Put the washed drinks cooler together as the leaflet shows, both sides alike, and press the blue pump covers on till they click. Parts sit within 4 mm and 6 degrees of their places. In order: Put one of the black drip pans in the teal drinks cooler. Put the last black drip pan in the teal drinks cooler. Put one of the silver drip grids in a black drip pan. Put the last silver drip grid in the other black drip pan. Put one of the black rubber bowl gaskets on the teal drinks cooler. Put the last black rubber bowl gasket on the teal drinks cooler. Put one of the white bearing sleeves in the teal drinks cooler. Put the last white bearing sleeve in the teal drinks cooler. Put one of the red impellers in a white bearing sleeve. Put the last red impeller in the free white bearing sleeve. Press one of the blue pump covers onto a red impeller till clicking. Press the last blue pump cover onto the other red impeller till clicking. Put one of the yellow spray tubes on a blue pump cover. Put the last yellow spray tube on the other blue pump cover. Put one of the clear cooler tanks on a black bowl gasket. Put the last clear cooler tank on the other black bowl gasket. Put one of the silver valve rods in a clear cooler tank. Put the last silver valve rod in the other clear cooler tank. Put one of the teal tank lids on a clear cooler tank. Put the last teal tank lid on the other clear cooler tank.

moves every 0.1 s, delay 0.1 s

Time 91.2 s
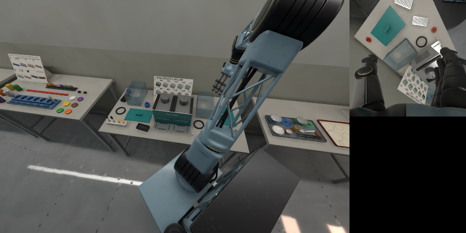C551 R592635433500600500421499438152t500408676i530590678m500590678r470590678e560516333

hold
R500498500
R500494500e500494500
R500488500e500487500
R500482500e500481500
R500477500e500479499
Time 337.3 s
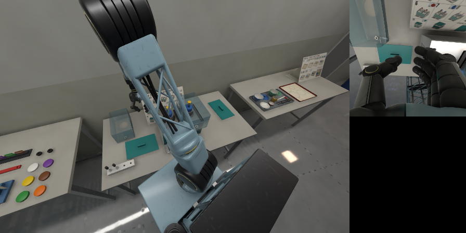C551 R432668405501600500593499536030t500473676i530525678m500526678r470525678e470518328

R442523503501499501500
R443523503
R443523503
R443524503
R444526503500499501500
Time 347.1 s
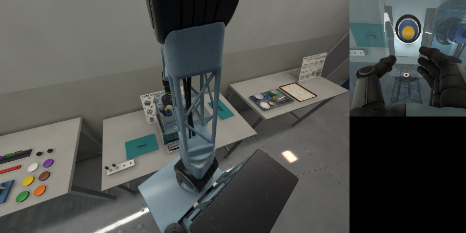C551 R491658388499600500594501533056t500458677i530536678m500537678r470539679e501503310

hold
hold
hold
R499499500
hold
hold
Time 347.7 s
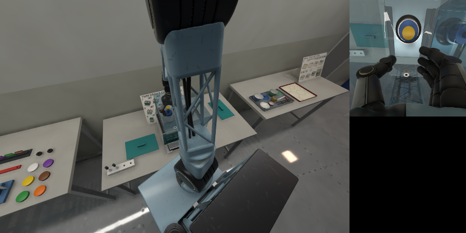C551 R491658388499600501594500533056t500458677i530536678m500537678r470539679e501503310

hold
hold
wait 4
R501507499
R502516498
R501521499500501500500
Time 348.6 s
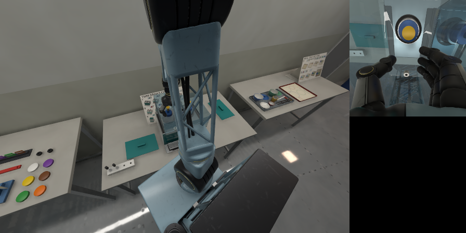C551 R491661388499600501594500533056t500458677i530536678m500537678r470539679e500503312

R501520500
R501520499
R501519499
R500516500
R500513500
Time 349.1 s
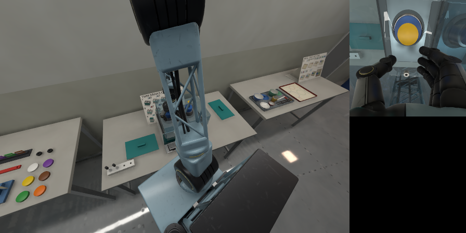C551 R492673388499600500595500532056t500458677i530536678m500537678r470539679e493507321

R500506500
hold
hold
Rt500503499i500499500m500499500r500497499
Rt500506499i500495500m500495500r500494499
R500496499t500509499i500492500m500492500r500491499
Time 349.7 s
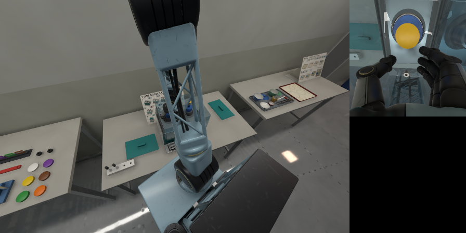C551 R491675388499600500595501532056t500458677i530536678m500537678r470538678e492509325

R500489499t500511500i500495500m500490500r500489500
R500480500t500506500i500495500m500495500r500496500
R500471500t500505500i500495500m500496500r500496500
R500457500t500501500i500499500m500500501r500500501
R500449499t500511497i500496499m500495499r500494499
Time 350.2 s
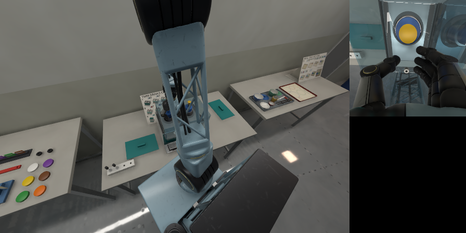C551 R491667388499600501595501532036t500469676i530528678m500528678r470528678e496505317

R501455499t500501500i500499500m500499500r500499500
R501468501t500503500m500498500r500498500
R499483501t500508498i500495499m500495499r500495499
Rt500499500i500499500m500501500r500500501
R500500500t500498501m500501500r500501500
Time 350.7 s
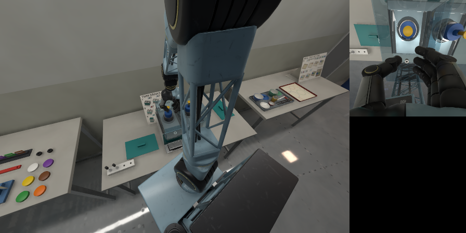C551 R491647388499600501595500532027t500474675i530525678m500524678r470525678e510501302

Ri500502501
Ri500502501m500502501r500502500
Rt500490504i500510503m500510503r500514503
Rt500469507i500527505m500527505r500540506
Rt500449504i500551503m500548503r500572495
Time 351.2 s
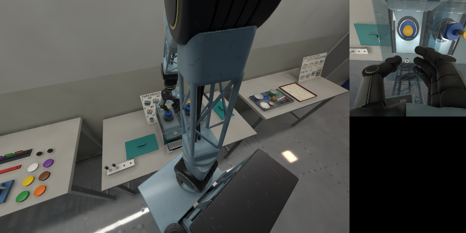C551 R491647388499600501595500532033t500471677i530527679m500527679r470528679e509501302

Rt500445497i500553498m500550498r500574483
Rt500462495i500535496m500535496r500551481
Rt500479494i500519495m500522495
Rt500488496r500516489
Rt500493497r500512490
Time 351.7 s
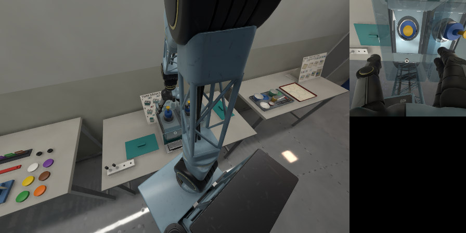C551 R492647388499600501595500532152t500412678i530587679m500587679r470614666e509501302

R498500499500499500500t500498498i500500499m500499499
R486500491499497499500t500505500i500495500m500494500r500503497
R471500482498494499500t500508500i500492500m500491500
R457500473497491498500t500510500i500490500m500490500
R450500468497489497500t500510499i500490499m500490499
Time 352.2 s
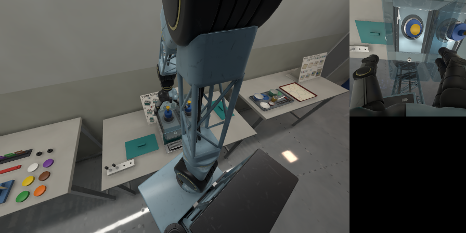C551 R485647384500600500593500537149t500412677i530584679m500584678r470620661e509501301

R447502466497489497500t500509499i500490499m500490499
R446506465497489497500t500507500i500490500m500490500
R446512466497488497500t500506500i500490500m500490500
R447517466497488497500t500507500i500489500m500489500
R448520466497489497500t500508499i500488500m500488500
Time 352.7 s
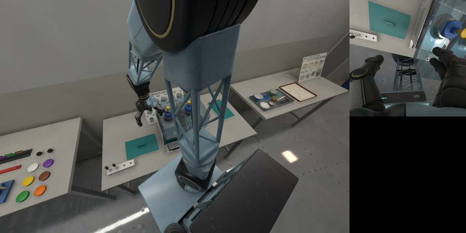C551 R457650366508600496583496555120t500425676i530568678m500568678r470621660e501501300

R449523467497489497500t500508499i500488500m500488500
R450526468497489497500t500508499i500489500m500489500
R450527468497489497500t500509500i500489500m500489500
R451528467498489497500t500509500i500489500m500489500
R451528467499489497500t500510500i500488500m500488500
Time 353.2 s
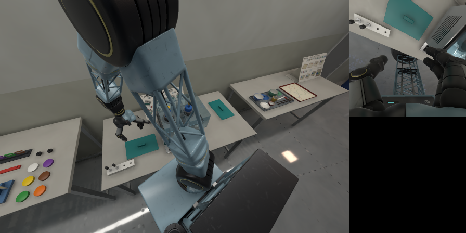C551 R430663348517598494569493572092t500436676i530551678m500551678r470621660e478508303

R451528468499490497500t500511500i500488500m500488500
R451528468498490497500t500510500i500488500m500488500
R452529468498489497500t500510500i500488500m500488500
R452529468499489497500t500511500i500489500m500489500
R451528468500490497500t500512500i500495500m500495500
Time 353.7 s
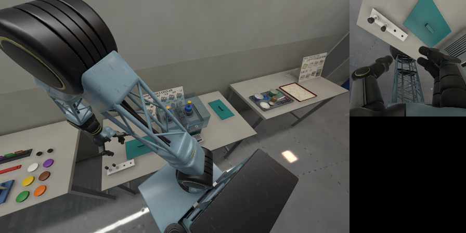C551 R401680328527596496550490586057t500451676i530532678m500532678r470621660e446524300

R452529468500490497500t500512500i500496500m500497500
R456534471499490497500t500512500
R462538475499492498500t500512500
R474537483500494499500t500505499i500494499m500494499r500503498
R487530491t500501500i500499500m500499500r500504497
